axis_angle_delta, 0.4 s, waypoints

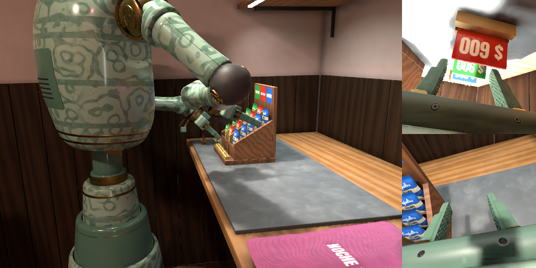R 367 -328 987, 77 -45 -44, -51 -86 -1, 57. L 548 61 850, 62 -37 -70, 51 86 0, 66. Base. Camera -403 -1008 1179, 61 76 -22, 77 -63 -2

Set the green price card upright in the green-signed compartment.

right position: 0.0 0.0 0.0
left position: 0.0 0.0 -0.8; rotation: -0.50 -0.82 0.26 0.5
base: 0.0 0.0 0.0
